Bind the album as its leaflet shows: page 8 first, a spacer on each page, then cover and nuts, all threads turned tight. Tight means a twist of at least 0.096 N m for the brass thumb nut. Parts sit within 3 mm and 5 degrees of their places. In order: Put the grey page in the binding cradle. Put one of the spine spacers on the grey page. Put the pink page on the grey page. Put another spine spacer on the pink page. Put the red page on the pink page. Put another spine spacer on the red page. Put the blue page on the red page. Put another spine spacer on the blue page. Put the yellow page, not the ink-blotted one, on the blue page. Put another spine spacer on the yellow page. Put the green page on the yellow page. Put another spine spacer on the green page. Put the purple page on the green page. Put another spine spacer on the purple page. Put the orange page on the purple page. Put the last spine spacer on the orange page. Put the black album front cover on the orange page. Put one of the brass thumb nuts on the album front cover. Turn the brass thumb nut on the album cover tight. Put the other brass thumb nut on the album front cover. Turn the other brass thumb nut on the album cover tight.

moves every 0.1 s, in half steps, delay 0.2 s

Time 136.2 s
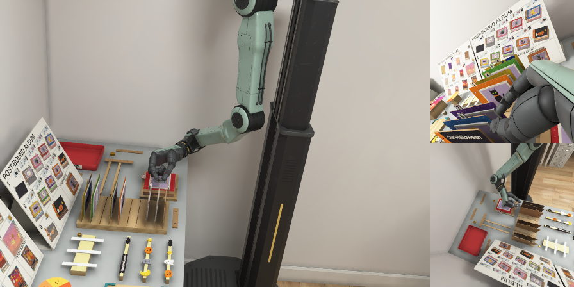C527 R481738634502534406400496496001t520541649i522570650m508552590r487548579e553670641

R502510478
R501508480
R501508482
R501504488
hold
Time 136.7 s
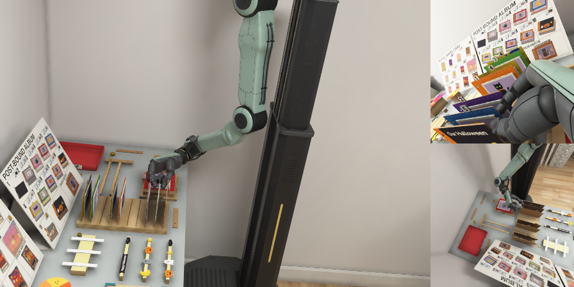C527 R481742628502534406400497496001t520541649i522570650m508552590r487548579e556670640

hold
Rt500503500
Rt500506500i500496501
hold
Rt500506500i501495500
Rt500501499i501495499
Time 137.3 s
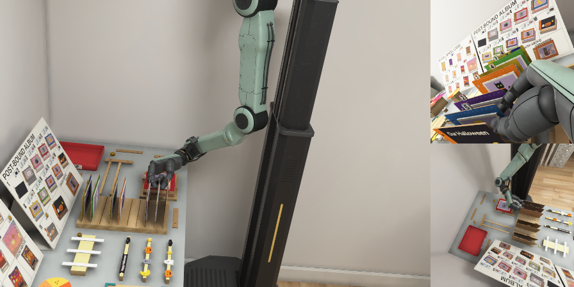C527 R481742627502534406400497497000t520546649i521569651m508552590r487548579e556670640

Rt501511496i502487496m500500498r500501499
R500498500t502522491i504476490m500499496r500500497
R500484500498500500500t504531486i506470485r500500496
R499466504497502497500m500500496
R499452520488510491500m500500496r500500497
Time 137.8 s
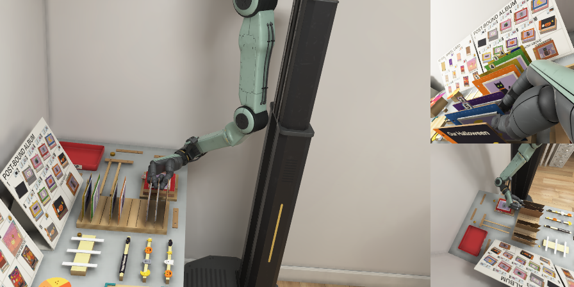C527 R481741627502534406400497497000t520547649i522565650m508552587r487548577e557670639

R500442539480516482500i506471486m500500496r500500497
R499442560477518478500m500500496r500500497
R495446577480516474500m500500496r500501497
R490462596488508474500m500500496r500501497
R485480610498502475500
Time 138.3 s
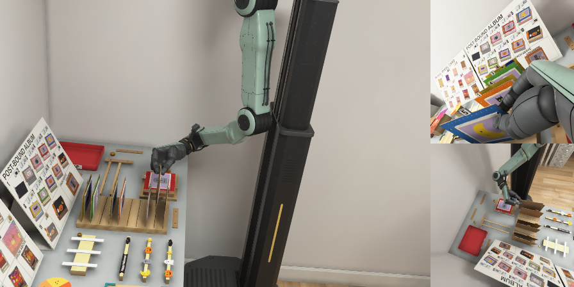C527 R481726638494521402401512509000t519549648i522565650m508552581r487548573e556669634

R483490615503498470500m500501498r500501497
R483496609505496462500
R482504588507496454500
R482512562509496447500t506529487m500501498r500502499
R484518539510498445500
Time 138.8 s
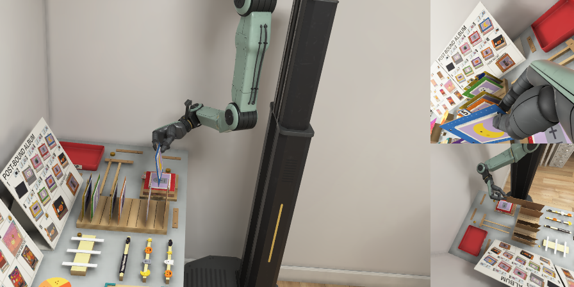C527 R477722667498522403410541511000t519549648i522565650m508553577r487550568e545671651

R485522525512498445500
R487524519512498445500
R487524519512498445500
R487526519509498447500
R485526517509498447500
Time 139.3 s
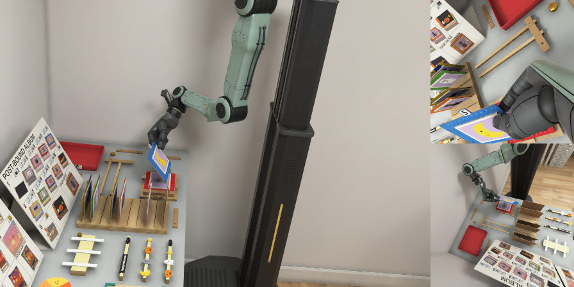C527 R473729676514528405443581515000t519549648i522565650m508554575r487552567e536670662

R489528512512496445500
R492532506512496445500
R496532501510498451500
R498532500509498455500
R498526500507498463500
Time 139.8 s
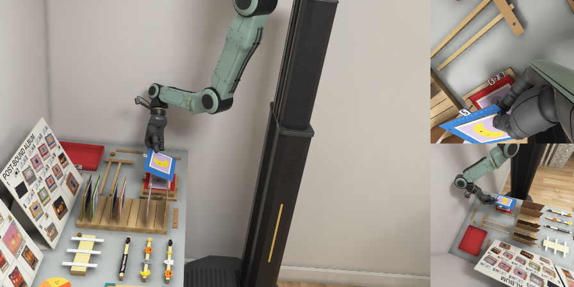C527 R471738679531524408495597523000t519549648i522565650m508554575r487552567e520666673

R498518501507498473500
R500510500506498485500
hold
hold
R500508500503500505500
